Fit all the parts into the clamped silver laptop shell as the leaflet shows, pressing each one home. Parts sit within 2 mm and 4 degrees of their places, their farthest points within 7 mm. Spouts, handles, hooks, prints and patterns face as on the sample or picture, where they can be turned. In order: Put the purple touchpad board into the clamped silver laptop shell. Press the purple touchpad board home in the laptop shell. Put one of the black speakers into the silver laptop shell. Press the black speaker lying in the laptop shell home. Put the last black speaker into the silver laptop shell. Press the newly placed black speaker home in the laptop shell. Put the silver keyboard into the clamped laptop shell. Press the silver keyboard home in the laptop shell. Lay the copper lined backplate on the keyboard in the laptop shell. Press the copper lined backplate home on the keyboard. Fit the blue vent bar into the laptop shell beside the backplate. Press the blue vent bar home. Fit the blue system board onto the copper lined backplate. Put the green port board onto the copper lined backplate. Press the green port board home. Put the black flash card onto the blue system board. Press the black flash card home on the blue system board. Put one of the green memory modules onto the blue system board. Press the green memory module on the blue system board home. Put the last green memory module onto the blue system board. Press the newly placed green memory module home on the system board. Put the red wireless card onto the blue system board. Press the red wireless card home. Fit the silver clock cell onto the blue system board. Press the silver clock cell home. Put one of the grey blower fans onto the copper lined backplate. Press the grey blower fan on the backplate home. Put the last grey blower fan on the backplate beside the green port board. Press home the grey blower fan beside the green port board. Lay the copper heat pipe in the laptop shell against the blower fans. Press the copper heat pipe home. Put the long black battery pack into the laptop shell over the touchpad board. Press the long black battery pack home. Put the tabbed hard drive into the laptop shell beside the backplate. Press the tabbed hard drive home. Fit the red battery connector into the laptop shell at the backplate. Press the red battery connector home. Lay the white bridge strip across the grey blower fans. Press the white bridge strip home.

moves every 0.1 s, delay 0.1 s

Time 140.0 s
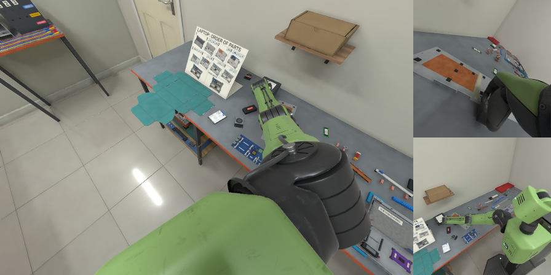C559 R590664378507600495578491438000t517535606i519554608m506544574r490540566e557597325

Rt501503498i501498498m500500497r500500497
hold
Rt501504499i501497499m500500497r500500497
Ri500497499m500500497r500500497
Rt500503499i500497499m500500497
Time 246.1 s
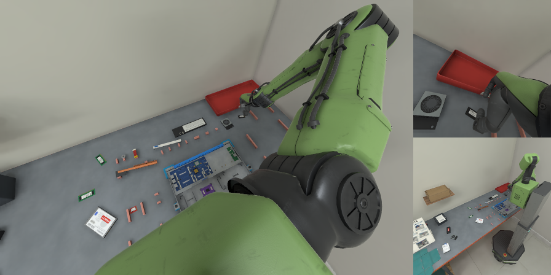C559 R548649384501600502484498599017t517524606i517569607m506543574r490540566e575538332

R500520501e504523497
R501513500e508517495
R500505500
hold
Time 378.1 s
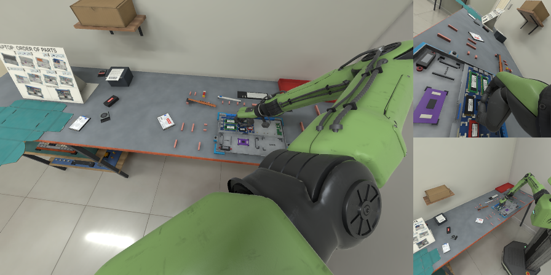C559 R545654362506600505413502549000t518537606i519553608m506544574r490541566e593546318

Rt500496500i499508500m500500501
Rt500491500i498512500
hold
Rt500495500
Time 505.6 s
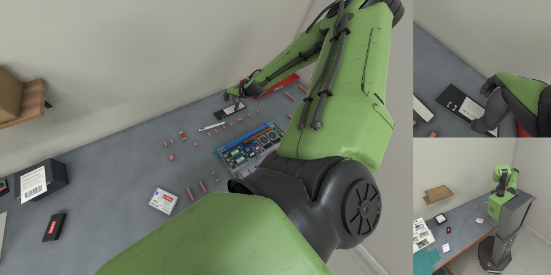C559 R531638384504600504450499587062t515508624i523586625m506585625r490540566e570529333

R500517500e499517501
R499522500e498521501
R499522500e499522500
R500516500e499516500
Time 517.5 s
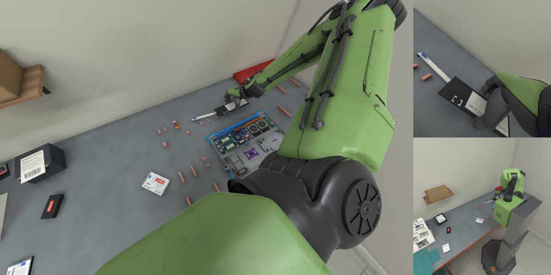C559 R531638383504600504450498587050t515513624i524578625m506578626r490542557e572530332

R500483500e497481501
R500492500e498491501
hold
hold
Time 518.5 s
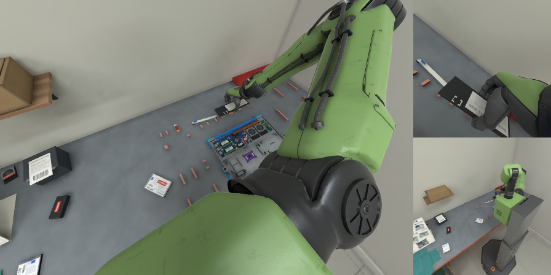C559 R532639383504600504450499587050t515513624i524578625m506578626r490542556e571530333

B495500527
R498499500 B493500534
B491500540
B490500547
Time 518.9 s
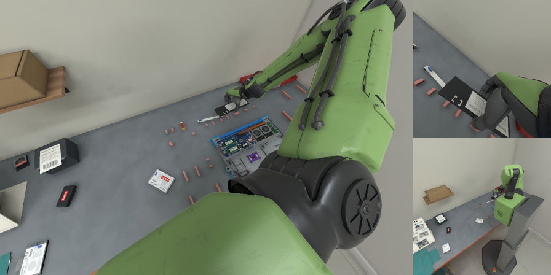C559 R531639383504600504450499587050t515513624i524578625m506578626r490542556e570530333

R499500499 B489499554
B488499560
B486499564
B485499569
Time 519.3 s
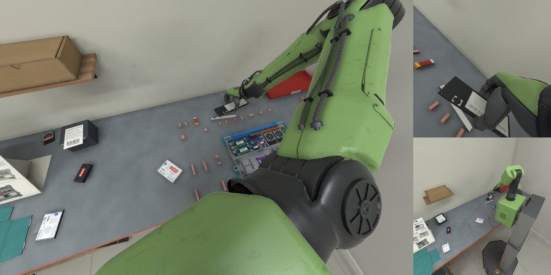C559 R531639383505600504450499587050t515513624i524578625m506578626r490542556e568530334

B484499574
B483499578
R499499500 B483499582
B482499585
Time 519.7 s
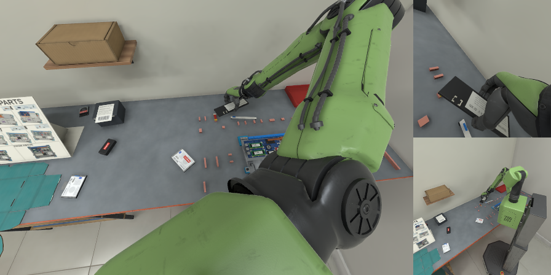C559 R531639383505600504450499587050t515513624i524578625m506578626r490542556e568530334

B482498588
B481498589
B481498590
B481498588
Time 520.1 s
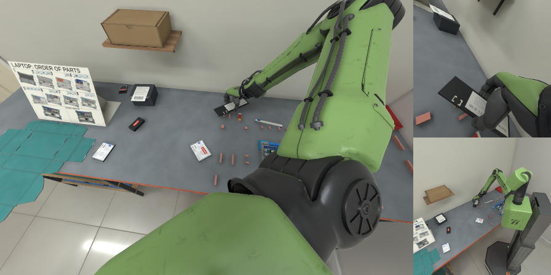C559 R531639383504600504450499587050t515513624i524578625m506578626r490542556e568530334

B481498589
B481498588
B482498587
B482498584
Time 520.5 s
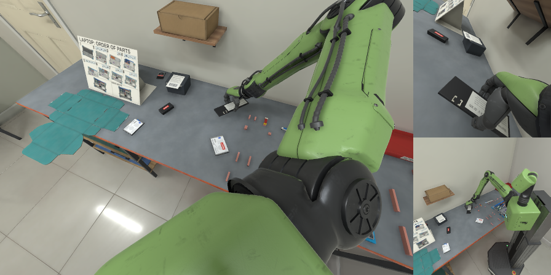C559 R531639383504600504450499587050t515513624i524578625m506578626r490542556e571530333

B483498581
B483498578
B484498574
R500500500 B485499569
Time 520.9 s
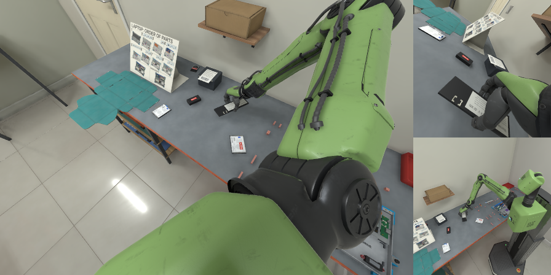C559 R531639383504600504450499587050t515513624i524578625m506578626r490542556e571530333

Rt501514498m499493498r500501499 B487499564
B488499559
B489499554
B490499547
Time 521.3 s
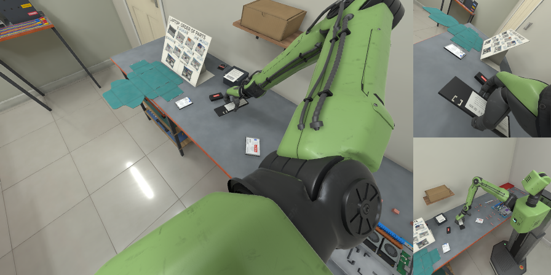C559 R531639383505600504450499587050t515513624i524578625m506578625r490543556e570530333

R501500499 B492499541
B493499534
B495499527
B496499519
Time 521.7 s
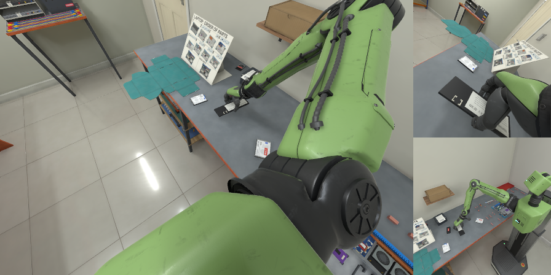C559 R531639383505600504450499587050t515513624i524578625m505578625r490543556e570530333

B498499511
R501500500 B498499504
B494499499
B486499495
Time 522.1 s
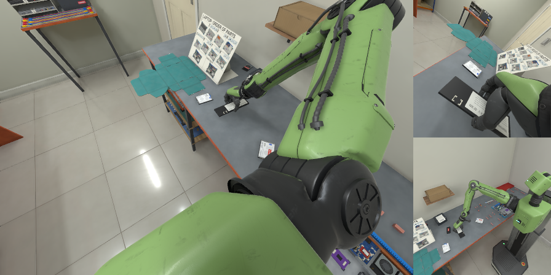C559 R532639383505600504450499587050t515513624i524578625m505578625r490543556e571530332

B476499490
B467500483
B459500477
R502499499 B451501474
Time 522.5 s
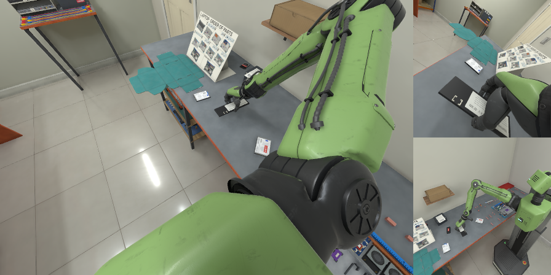C559 R532639383505600504450499587050t515513624i524578625m505578625r490543556e573530330

B444502472
R501499499 B438502470
B433502470
B429503470
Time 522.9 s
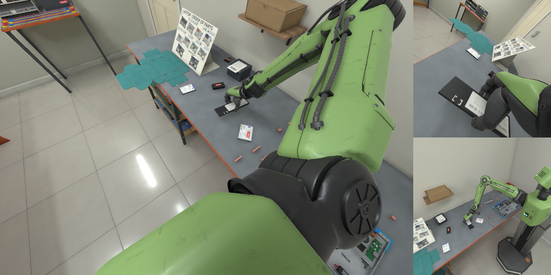C559 R532639383504600504450499587050t515513624i524578625m505578625r490543556e574530329

B427503468
B425503469
B425503471
B427503471
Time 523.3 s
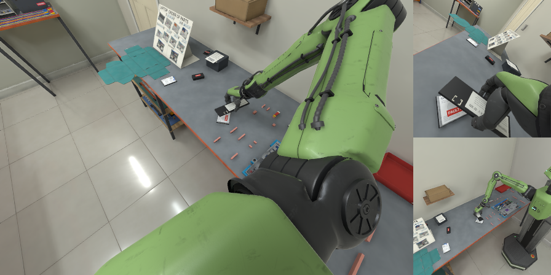C559 R532639383504600504450499587050t515513624i524578625m505578625r490543556e571530332

B429503473
Rt499514499 B432503475
B436503478
B442502481
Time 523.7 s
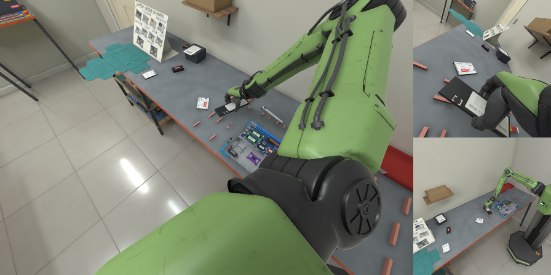C559 R532639383504600504450499587050t515513624i524578625m505578625r490543556e574530329

B449502484
R497500501 B457502487
B465502489
B474501493
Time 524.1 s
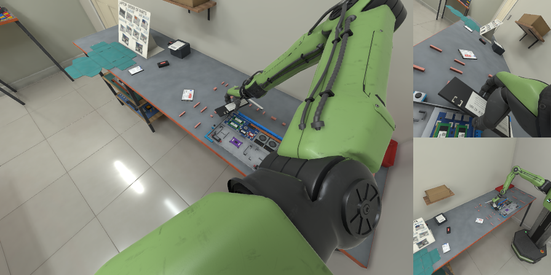C559 R531639383504600504450498587050t514513625i524578625m505578625r490543556e572530331

R499501501 B483501497
hold
Rt502514498
hold
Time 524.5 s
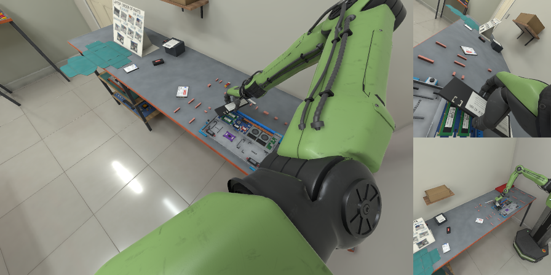C559 R531639383504600504450498587050t514513625i524578625m505578625r490543556e571530333

hold
hold
hold
hold
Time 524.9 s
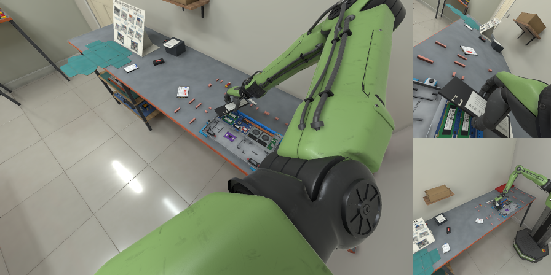C559 R531639383504600504450499587050t515513624i524578625m505578625r490543556e571530333

hold
R498499498499496500500 B500500500
R497497494498491500500
R495495491497486500500
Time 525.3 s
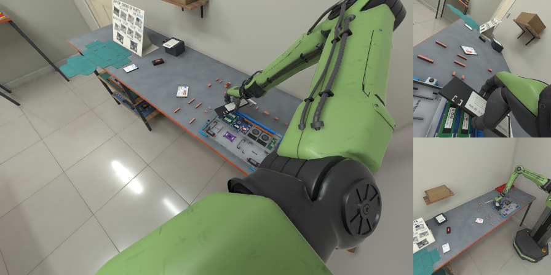C559 R531639382504600503447500585050t515513624i524578625m505578625r490543556e572530332

R494495490497483500500
R494495489497481500500
R494495489498481500500t499514499
R495496488498481500500
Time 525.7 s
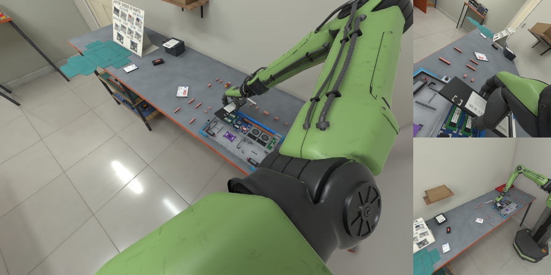C559 R529637378504600500428503570050t515513624i524578625m505578625r490543556e575530330

R495496488499481500500
R495496488499481500500
R496496489499481500500
R497497488500480500500
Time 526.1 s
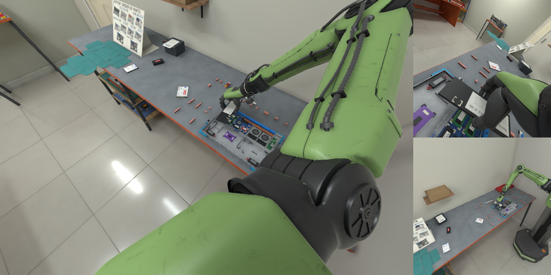C559 R527635374504600500414504551050t514513625i524578625m505578625r490543556e577530329

R497497488500480500500
R497497488500481500500
R497497488501481500500t501514498
R498498488501481500500
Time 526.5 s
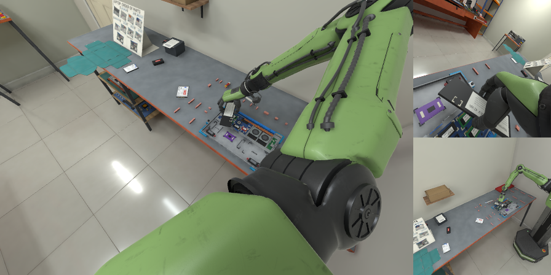C559 R526634369504600501403504525050t514513625i524578625m505578625r490543556e576529329

R498499488501481500500
R499499488501481500500
R499500488501481501500
R499500488501481501500
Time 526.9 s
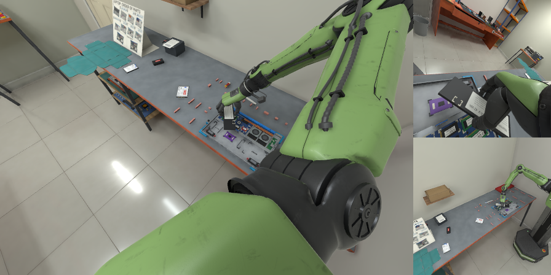C559 R525634364503600504400503495050t514513624i524578625m505578625r490543556e574529330

R499501488501481501500
R499501488501481500500
R500502488500481500500
R500502488500481501500
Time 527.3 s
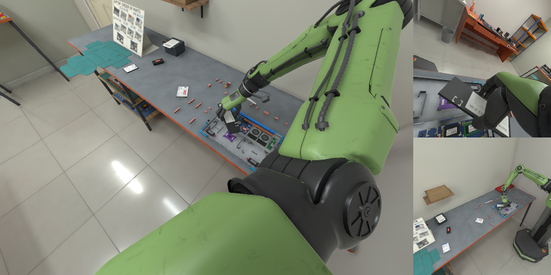C559 R525634360500600506404502472050t514513624i524578625m505578625r490543556e572528332

R500503487500481501500
R500504487500480501500
R499504487500480501500
R499505487499481501500
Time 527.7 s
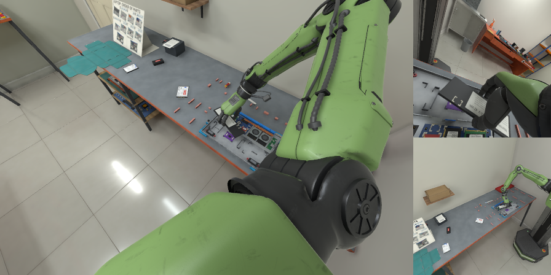C559 R525636354497600506418501443050t514513624i524578625m505578625r490543556e565528335

R499505487499482501500t502514499
R500505489499485501500
R500504491499488501500
R500502494499493501500
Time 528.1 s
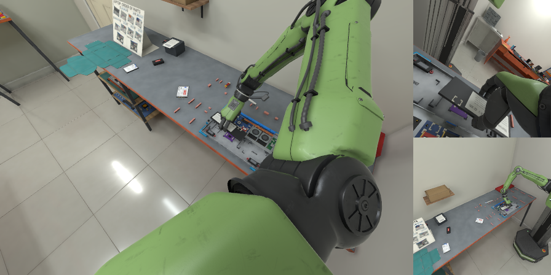C559 R524638349494600504433499426050t515513625i524578625m505578625r490543556e560529337

hold
hold
hold
R500502500
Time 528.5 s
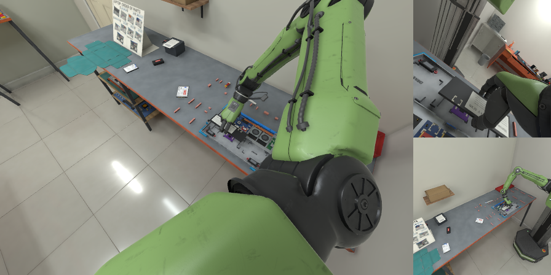C559 R524638348493600503436498423050t515513625i524578625m505578625r490543556e559529338

R500509500e500509500
R500517500e500517500
R499523501e500522500
R499523501e500523500
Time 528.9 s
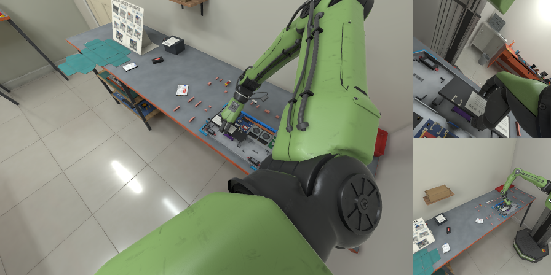C559 R525639348494600503436498423050t515513625i524578625m505578625r490543556e559529338

R499517500e500518500
R499508500
Rt500514498
hold
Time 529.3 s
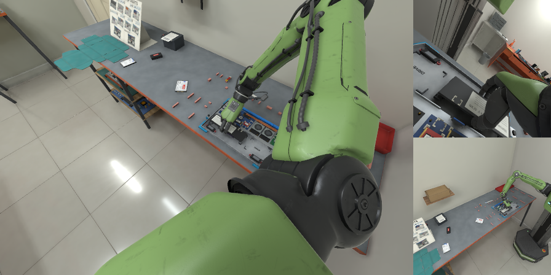C559 R524638348494600503436498423050t515513625i524578625m505578625r490543556e559529338

hold
hold
R500500500500499499500
R500500500499499499500
hold
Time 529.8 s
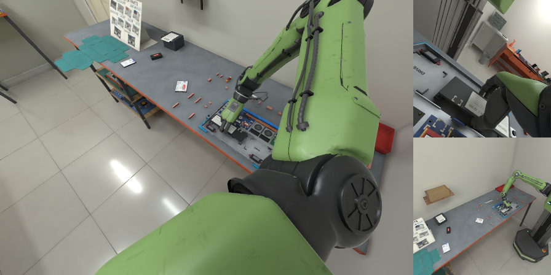C559 R524638348494600503437498422050t515513625i524578625m505578625r490543556e558529338

R500500500500500499500
hold
hold
R499500500500500500500
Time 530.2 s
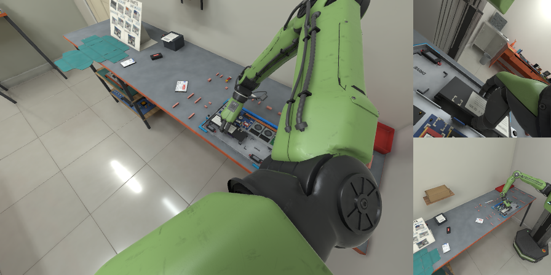C559 R524639348495600502437499422050t515513625i524578625m505578625r490543556e558529338

R500503500e500504500
R500508500e500509500
R500510500e500511500
R499506500
hold
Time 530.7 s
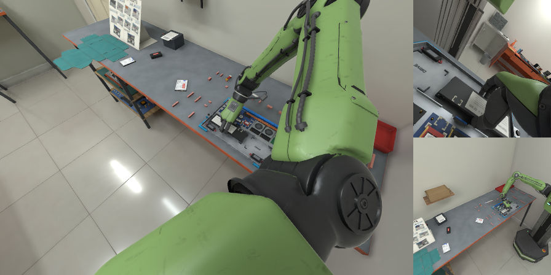C559 R524638348495600502437498422050t515513624i524579625m505578625r490543556e558529338

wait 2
Rt499510499i500496500m500495500
Rt500504500i500498500m500498500
Rt500499500i500501500m500501500
Rt500498500i500502500m500502500
Rt500496500i500503500m500503500
hold
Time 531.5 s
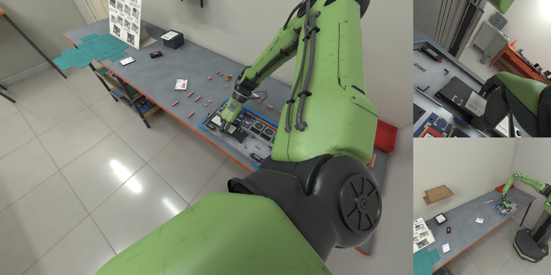C559 R524638348495600502437499422054t515513624i524581626m506581626r490543556e558529338

Ri500502500
Rt500495500
hold
Rt500494500
hold
Rt500493500
hold
Rt500492500
R501496501e500496500
R501491501t501492499e500491500
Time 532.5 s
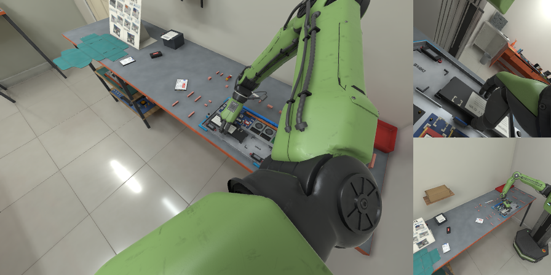C559 R524638348495600502437498422056t515511625i524583626m506582626r490543556e558529338

R500488501t501491499e500488500
R500492501e499492500
Rt499500500m500501500r500499502
Rt499505501r500498506
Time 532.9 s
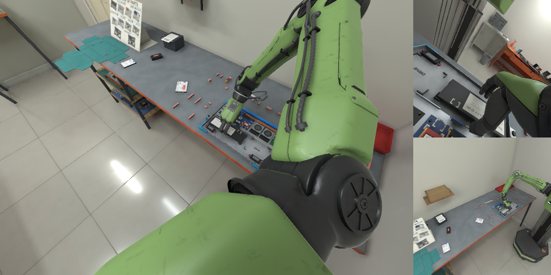C559 R524638348495600502437499422064t516503624i524583626m506582626r490543556e558529338

Rt499507501r500497507
Rt500505500m501501500r500498506
Rr500499504
Rt510507501i500508499m500503500r500500503
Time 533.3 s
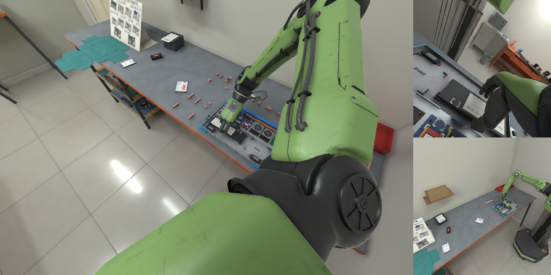C559 R524638348495600502437499422058t515510624i524583626m506583626r490540564e558529338

Rt538526496i501523496m500515502r500497512
Rt553549481i502541487m499539497r498517544
Rt543567463i502548476m499557484r494565553
Rt507570454i502536477m498548479r493598525
